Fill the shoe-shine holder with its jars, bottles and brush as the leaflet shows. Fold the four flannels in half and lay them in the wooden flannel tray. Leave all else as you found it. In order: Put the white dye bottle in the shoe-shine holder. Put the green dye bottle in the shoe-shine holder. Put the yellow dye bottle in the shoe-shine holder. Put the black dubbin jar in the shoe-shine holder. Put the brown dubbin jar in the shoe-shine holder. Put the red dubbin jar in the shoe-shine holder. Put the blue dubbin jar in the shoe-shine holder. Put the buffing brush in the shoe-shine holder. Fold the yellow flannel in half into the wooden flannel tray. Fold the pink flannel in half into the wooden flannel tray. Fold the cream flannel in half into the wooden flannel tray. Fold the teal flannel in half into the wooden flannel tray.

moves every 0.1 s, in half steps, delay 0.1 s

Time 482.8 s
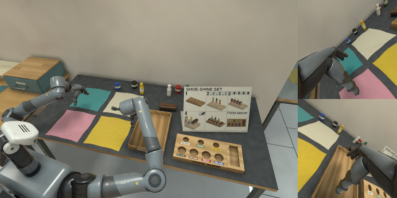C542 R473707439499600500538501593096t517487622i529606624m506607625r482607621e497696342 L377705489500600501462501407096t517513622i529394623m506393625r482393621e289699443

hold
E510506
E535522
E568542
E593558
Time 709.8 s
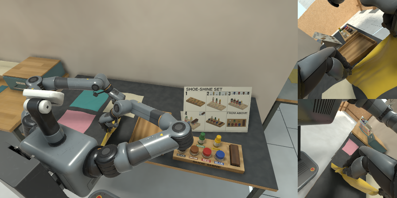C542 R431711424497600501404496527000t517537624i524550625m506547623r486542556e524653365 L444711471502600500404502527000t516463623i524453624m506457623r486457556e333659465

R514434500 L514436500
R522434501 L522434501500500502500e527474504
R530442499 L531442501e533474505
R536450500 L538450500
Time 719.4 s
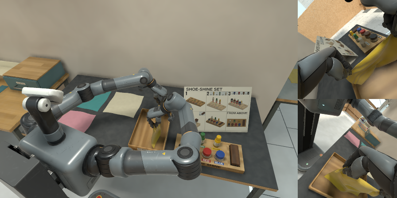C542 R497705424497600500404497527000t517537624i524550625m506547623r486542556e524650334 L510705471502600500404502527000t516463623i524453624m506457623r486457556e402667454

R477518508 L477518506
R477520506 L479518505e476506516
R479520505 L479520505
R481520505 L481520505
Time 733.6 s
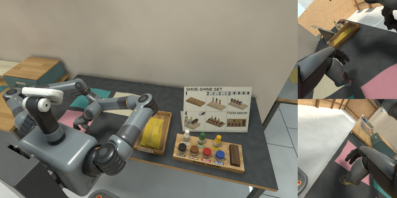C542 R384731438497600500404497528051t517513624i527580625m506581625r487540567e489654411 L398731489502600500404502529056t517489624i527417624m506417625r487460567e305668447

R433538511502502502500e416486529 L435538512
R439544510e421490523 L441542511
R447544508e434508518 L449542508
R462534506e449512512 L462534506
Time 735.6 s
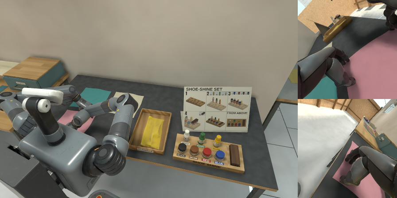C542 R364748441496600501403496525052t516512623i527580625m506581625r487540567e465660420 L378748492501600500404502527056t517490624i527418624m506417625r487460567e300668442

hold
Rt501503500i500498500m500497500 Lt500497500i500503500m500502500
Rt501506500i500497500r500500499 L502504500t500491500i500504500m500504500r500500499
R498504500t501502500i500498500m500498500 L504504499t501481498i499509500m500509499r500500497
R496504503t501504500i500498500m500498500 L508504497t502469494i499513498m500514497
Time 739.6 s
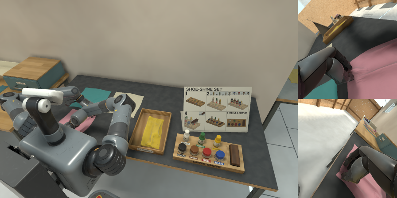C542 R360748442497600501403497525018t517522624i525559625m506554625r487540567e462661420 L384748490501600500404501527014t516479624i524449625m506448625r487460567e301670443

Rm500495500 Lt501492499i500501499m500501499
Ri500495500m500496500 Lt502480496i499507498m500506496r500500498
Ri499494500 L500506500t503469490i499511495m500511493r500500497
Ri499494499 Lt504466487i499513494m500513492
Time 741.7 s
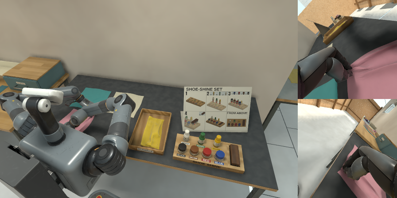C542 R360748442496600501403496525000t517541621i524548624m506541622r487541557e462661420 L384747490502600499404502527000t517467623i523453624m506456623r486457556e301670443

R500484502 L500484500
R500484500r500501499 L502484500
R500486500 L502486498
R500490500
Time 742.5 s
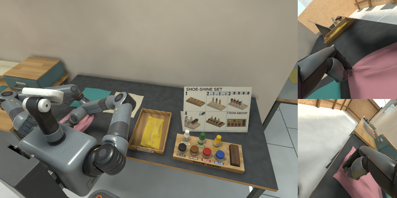C542 R360744442496600501403496525000t517543620i524550624m506543621r486543556e463658420 L384744490502600499404502527000t517467623i523453624m506456623r486457556e300668443

R500502498t502511495i499491496m500499499r500501499 L500498500
R500504500t500500499i500500499m500507502r500499503
R498504502t499494501i501506500m500512503r500497509
R498506502t499483503i501514502m500518504r500498507 L500500500
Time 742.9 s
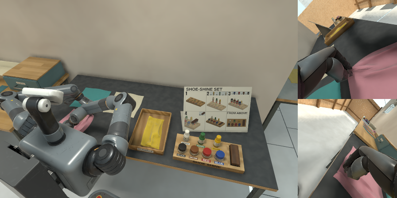C542 R360744442496600501403496525000t517543620i524552624m506547621r486543557e463658420 L384744490502600499404502527000t517467623i523453624m506456623r486457556e300668443

R498510502t499478503i501516502m500521503r500499505
R498512502t499477502i502521501m500522502r500499505
R500510500t500484500i502516499m500517500r500499504
R500510500t500491500
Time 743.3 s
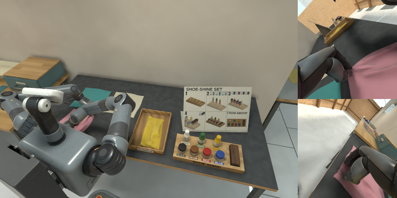C542 R359746443496600501403496525035t516521623i526572626m506572625r487540565e462660420 L384744490502600499404502527000t517467623i523453624m506456623r486457556e300668443

R500512500
R500512500t500499501i500501500
R500508498
Rt501501501i500499500m500499500
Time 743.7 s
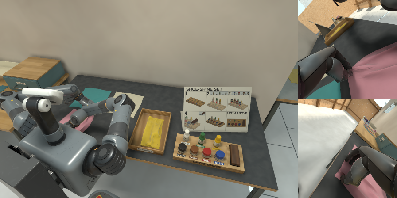C542 R359748443496600501403496525048t516514623i526579625m506579625r487540567e461662420 L384744490502600499404502527000t517467623i523453624m506456623r486457556e300668443

R502504500
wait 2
R498504500t501501500i500499500m500499500
R496504501t501510499i500495499m500495499r500500499
R494504501t502522496i499489498m500490497r500500497
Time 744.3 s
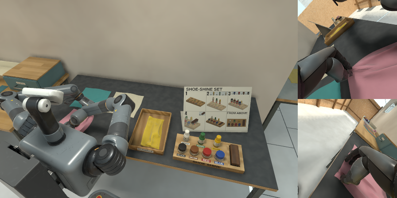C542 R359748443497600501403497525046t516515624i526578625m506578625r487540567e461661420 L384744490502600499404502527000t517467623i523453624m506456623r486457556e300668443

R492504501t503534492i499484497m500485496
R490504502t503532491i499485497m500486496r500500497
R492502503t502522492i499487497m500488497r500500497
R494498503t501509497m500492498r500500497
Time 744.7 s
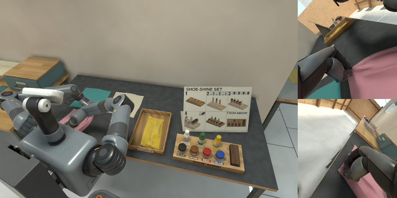C542 R358749443497600501403497525004t519543618i525563622m506563621r487540564e460662420 L384744490502600499404502527000t517467623i523453624m506456623r486457556e300668443

R496498501t500500501i500495500m500496500r500500497
R496500501t498479508i500506503m500508505r500500505 L500500500
R494500503
hold
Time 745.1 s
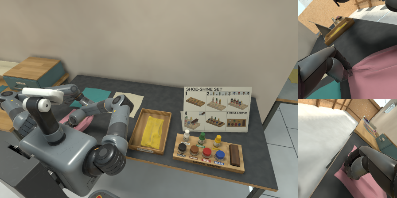C542 R357749443496600501403496525000t518546618i525559623m506558621r487540561e459663420 L384744490502600499404502527000t517467623i523453624m506456623r486457556e300668443

Rt499491502i500505501
Rt499493501
Rt499493501i500501500
R500500500t500493502
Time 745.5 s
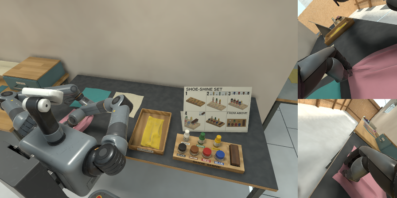C542 R356748444496600501403496525018t517531623i525566624m506565624r487540567e459663421 L384744490502600499404502527000t517467623i523453624m506456623r486457556e300668443

Rt500493502
hold
Rt500495501
hold
Rt500493500i500502500m500503500
R502494500t500490500i500504500m500505500
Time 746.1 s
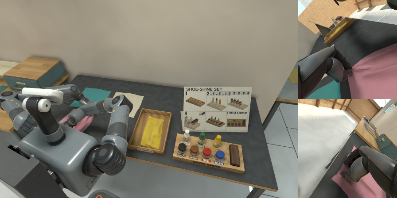C542 R356748444496600501403496525022t517528624i525566624m506565624r487540567e458663421 L384744490502600499404502527000t517467623i523453624m506456623r486457556e300668443

R500484502t500492500i500502500m500502500
R497478505t500493500i501506500m500506500
R493482505t500501500i500503500m500503500
R491490507t500497500i501508500m500508500
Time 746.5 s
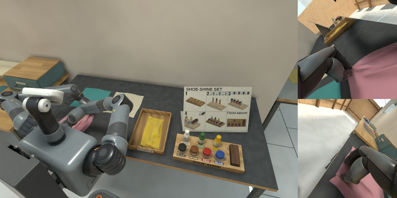C542 R356746444496600501403496525034t517519624i526569624m506569625r487540567e459661420 L384744490502600499404502527000t517467623i523453624m506456623r486457556e300668443

R491498507t500492500i501511500m500511500
R495504505t500486500i501516500m500516500
R500506502t500483500i502518500m500518500
R502508500t500482500i502518500m500518500
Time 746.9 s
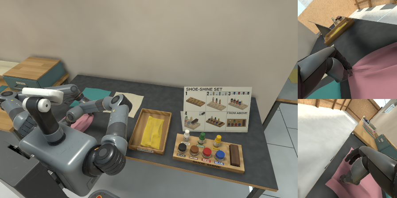C542 R354745446496600501403496525053t517512624i527582625m506582625r487540567e457662421 L384744490502600499404502527000t517467623i523453624m506456623r486457556e300668443

R500508500m500513500
hold
Rt500497499
hold
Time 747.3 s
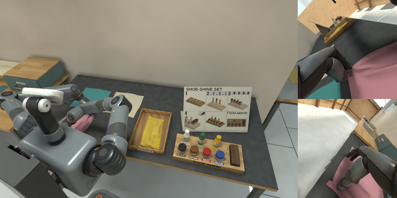C542 R354746446496600501403496525089t517494624i528599625m506600625r487540567e457663421 L384744490502600499404502527000t517467623i523453624m506456623r486457556e300668443

hold
R502504500500500498500
R502510502t500501500
R502510502500500498500
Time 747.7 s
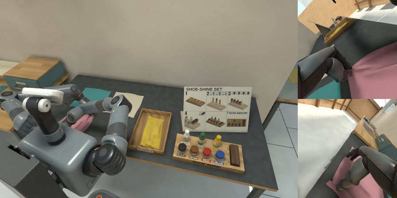C542 R354746446497600501403497525091t517493623i528599625m506600625r487540567e457663421 L384744490502600499404502527000t517467623i523453624m506456623r486457556e300668443

R502510502
R500508500
hold
Rt501500501
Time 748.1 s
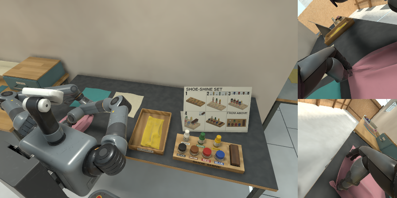C542 R355748446498600501403498525090t516494623i528599625m506600625r487540567e456664421 L384744490502600499404502527000t517467623i523453624m506456623r486457556e300668443

hold
hold
R502504500
Rt501502500i500498500m500498500
R504502499t501508502i500495501m500496500r500500499
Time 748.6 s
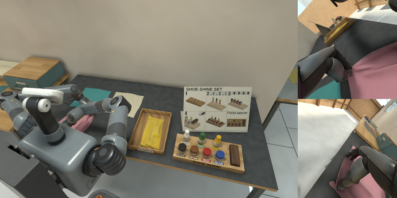C542 R354748446498600501403498525090t516494624i528599625m506600625r487540567e456664421 L384744490502600499404502527000t517467623i523453624m506456623r486457556e300668443

R506504499t501519502i499490501m500491500r500500497
R506504499t501531502i499485502m500485500
R506504497t501535499i499485501m500485499r500500497
R504504497t502531497i499487500m500488499r500500497
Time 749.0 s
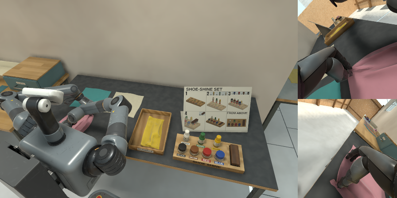C542 R356748446499600501403498525072t516503625i527590626m506591625r487540564e457664421 L384744490502600499404502527000t517467623i523453624m506456623r486457556e300668443

R502506500t503526496i499491499m500492499r500500497
R502506500t503521493i499488497m500489498r500500497
R506504497t502522492i498480496m500481497
R508504497t500506497i499488498m500489499r500500501
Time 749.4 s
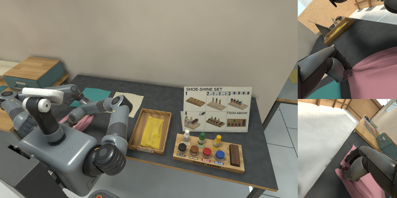C542 R356748446498600501403498525028t518533622i526577625m506577623r487540561e458663421 L384744490502600499404502527000t517467623i523453624m506456623r486457556e301668443

R508502499t499490503i500499500m500499501r500500504
R506500499t498471506i501515502m500514503r500500506
R506500499t499482504i501506501m500505502r500500505
R506500499t499483502i501511501m500506501
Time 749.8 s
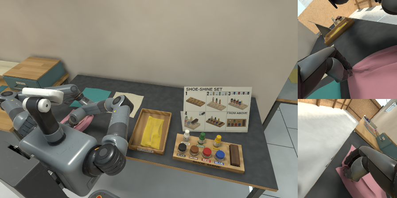C542 R358749445498600501403498525021t518532622i525568624m506571623r487540564e459663420 L384744490502600499404502527000t517467623i523453624m506456623r486457556e300668443

R508502499t499482500i501512499m500507500
Rt499480500i501509500
Rt500482499m500506500
Rt500487499
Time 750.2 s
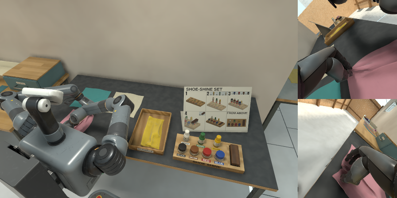C542 R359748445498600501403498525051t517514623i527583624m506580625r487540566e460663420 L384744490502600499404502527000t517467623i523453624m506456623r486457556e300668443

Ri500499500
R500502498t500499500m500499500
Rt501514501i500495500m500495499r500500499
Rt501526499i499490499m500490498r500500497
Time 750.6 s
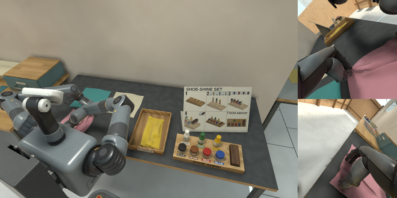C542 R359749445498600501403498525063t517503623i527583625m506582624r487540566e460663420 L384744490502600499404502527000t517467623i523453624m506456623r486457556e300668443

R500502500500500502500t502530498i499488499m500489498
R498504500501500504500t502526496i499489498m500490498r500500497
Rt500492501i501506501m500508502r500500503
R496504501t499485502i501507501m500508502
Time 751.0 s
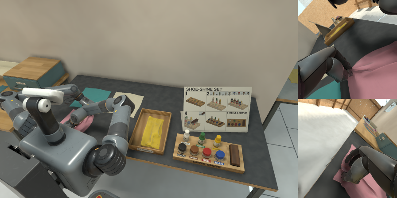C542 R359749445497600501403497525027t517527622i526572624m506571622r487540563e461663420 L384744490502600499404502527000t517467623i523453624m506456623r486457556e301668443

Rt499481502r500500503
R500504500t499486501i500499500m500499500
Rt499487501
R502506500t500497501i500496500m500497500
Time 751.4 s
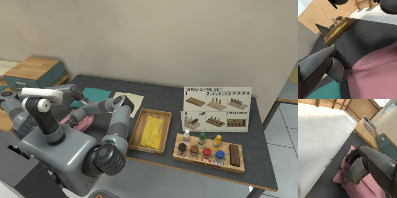C542 R358748445497600501403496525042t517519623i526578625m506578624r487540567e460663420 L384744490502600499404502527000t517467623i523453624m506456623r486457556e300668443

R500506500t500504500i500499500m500499500
R500506500t500499500
R498506500t500504500i500496500m500495500
R496506503500500502500t500508499m500496499r500500499
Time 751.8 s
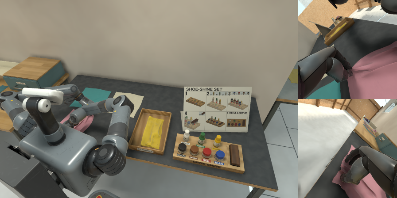C542 R358748445497600501403497525041t517518623i526576625m506576624r487540567e460663420 L384744490502600499404502527000t517467623i523453624m506456623r486457556e300668443

Rt500500501i500499500m500500501r500500499
Rt500501500i500496500m500497500r500500501
R496506503t500510498i500496499m500496499r500500499
Rt500502500i500499500m500499500r500500501
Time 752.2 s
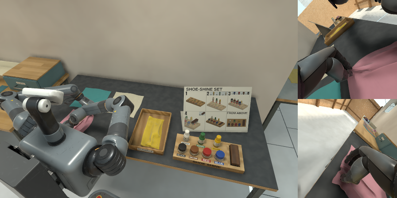C542 R357748445497600501403497526038t517517624i526571625m506572625r487540566e460664420 L384744490502600499404502527000t517467623i523453624m506456623r486457556e301668443

Rt500504500i500499500m500499500
Rt501516497i500494499m500495499r500500499
Rt500505500i500498500m500498500r500500501
Rt500508499i500498500m500498500r500500499
Rt501516497i500495499m500495499r500500498
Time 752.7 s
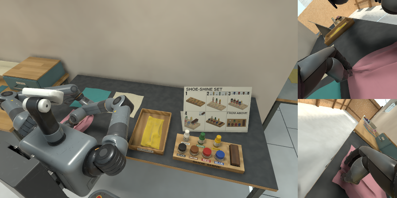C542 R358748445497600501403497525029t517521623i525566624m506567623r487540566e459664420 L384744490502600499404502527000t517467623i523453624m506456623r486457556e301668443

Rt502524494i499490498m500490497r500500497
Rt502523494r500500497
R494502501t501510498m500495499r500500497
R496500501t500500501r500500497
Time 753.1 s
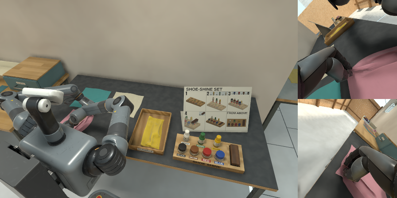C542 R357749445496600501403496525003t518540619i525559623m506560622r487540564e459664420 L384744490502600499404502527000t517467623i523453624m506456623r486457556e300668443

R496500501t499496502i500500501m500501501r500500497
R496498501t499495502m500501501r500500497
R496498501t499494502m500501502
R496500501i500501501r500501499
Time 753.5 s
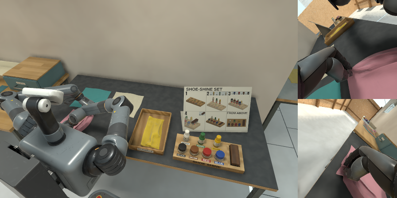C542 R356749446496600501403496525004t518538621i525558623m506559622r487540560e459664421 L384744490502600499404502527000t517467623i523453624m506456623r486457556e300668443

R496500501t500496502
Rr500501502
Rr500500503
Rr500500503
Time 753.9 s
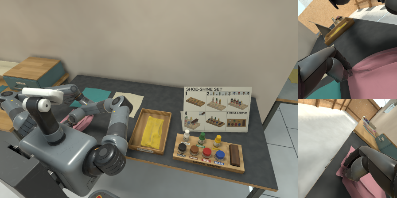C542 R355749446496600501403496525009t517534622i525559624m506560624r487541559e458665421 L384744490502600499404502527000t517467623i523453624m506456623r486457556e300668443

Rr500500503
hold
Rt500504499i500496499m500496499
Rt501515495i499491497m500492497r500500499
Rt503525489i499486495m500487494r500500497
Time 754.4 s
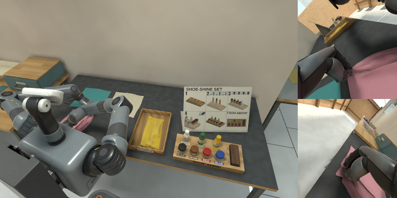C542 R355748446496600501403496525008t517534623i525559624m506559624r487541563e458664421 L384744490502600499404502527000t517467623i523453624m506456623r486457556e300668443

Rt503525488i499487495m500488494
Rt503524489r500500497
Ri499487495r500500497
Rt503525489i499486495m500489495
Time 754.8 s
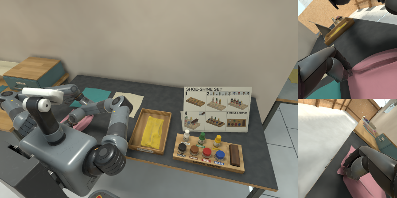C542 R356749446496600501403496525000t517539621i524555623m506554622r487541560e458665421 L384744490502600499404502527000t517467623i523453624m506456623r486457556e300668443

Rr500501498
Rt503525488i499485494m500488495r500501498
R500502500t503526488i499484494m500487494
Rr500501499
Rt504527487
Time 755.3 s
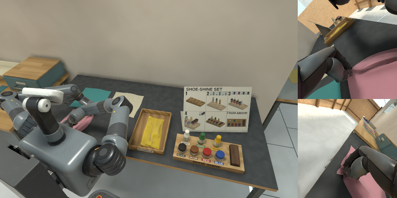C542 R355749446496600501403496525000t517539622i524554624m506553623r487542557e458665421 L384744490502600499404502527000t517467623i523453624m506456623r486457556e300668443

R500494500t504528487i499484493m500487493 L498494500
R502484500 L498488500
R502474500 L496480499
R502466498t504529487 L494474499
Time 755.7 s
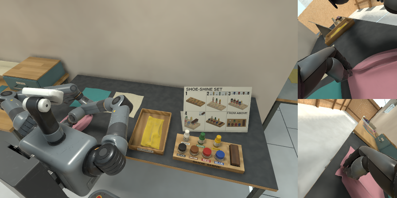C542 R356746446496600501403496525000t517538622i524554624m506553623r486543556e458663421 L384742490502600499404502527000t517467623i523453624m506456623r486457556e300667442

R502462498 L490470500
R504464497i499483493m500487493 L488470500
R508464499t504529486 L486468502
R510466498m500486493 L484466502
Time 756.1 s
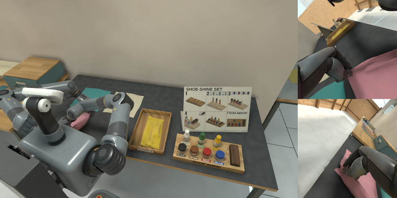C542 R356739446496600501403496525000t517539623i524555625m506553623r486543556e460658420 L381736490502600499404502527000t517467623i523453624m506456623r486457556e299663441

R510468496 L484466502
R508472497i499482492 L484468502
R508478497t504530485m500486492 L486474502
R506486499 L490480502
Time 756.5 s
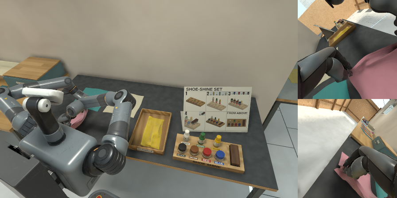C542 R358732445496600501403496525000t517538623i524554625m506552624r486543556e463654419 L378728491502600499404502527000t517467623i523453624m506456623r486457556e298658438

R504492499 L494488501
hold
hold
hold
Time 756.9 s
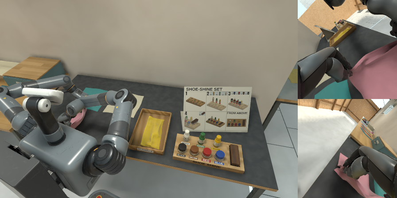C542 R359731445496600501403496525000t517538623i524554625m506552624r486543556e464653419 L377726491502600499404502527000t517467623i523453624m506456623r486457556e298656437

R500498500 L500498500
R502484500 L500482502
R504466499 L500462502
R506450497 L502444502
R509440495 L502432502
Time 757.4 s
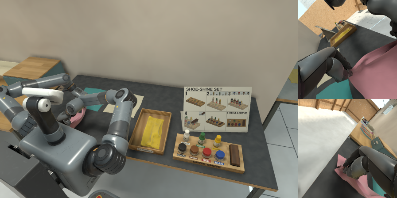C542 R359727445496600501403496525000t517538623i524554625m506552624r486543556e465651418 L377723491502600499404502527000t517467623i523453624m506456623r486457556e298655437

R514438496e523476490 L503430504
R515440496 L505434503
R521442495 L510438502
R527440494 L518438499
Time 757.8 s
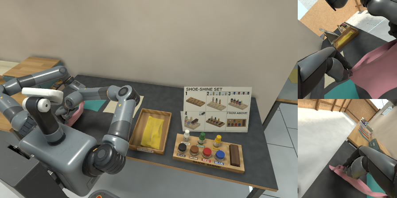C542 R362714444496600501403496525000t517538623i524554625m506552624r486543556e469645416 L378708492502600499404502527000t517467623i523453624m506456623r486457556e298651435

R537440492 L530438495
R547442491 L541438492
R553452490 L549448490500500502500
R557462489 L553460490
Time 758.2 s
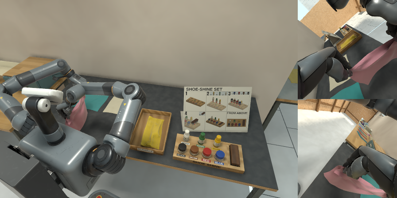C542 R370702443496600501403496525000t517538623i524554625m506552624r486543556e478639412 L383695491502600499404502527000t517467623i523453624m506456623r486457556e299652438

R557476489 L555476491
R559486489 L557486491
R561490488 L559492489e527514532
R563492488 L561492488e529514532
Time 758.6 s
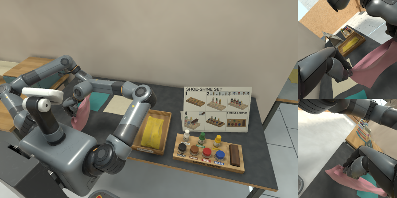C542 R382696440496600501403496525000t517538623i524554625m506552624r486543556e490638406 L395688489501600499404502527000t517467623i523453624m506456623r486457556e304657446

R567492488500502498500 L567492488
R569494487 L571492487
R571496487 L571494487
R571496487498500500500 L571496487
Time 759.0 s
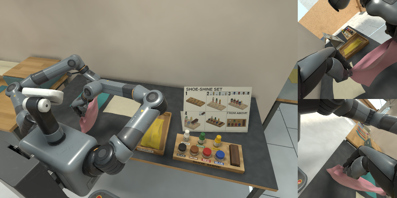C542 R396694438496600502404496526000t517538623i524554625m506552624r486543556e502639397 L410687486501600499404502527000t517467623i523453624m506456623r486457556e312661454

R571496487 L573496487
R571496489 L573496487
R571498489 L571498489
R569498489 L569498489e554500524
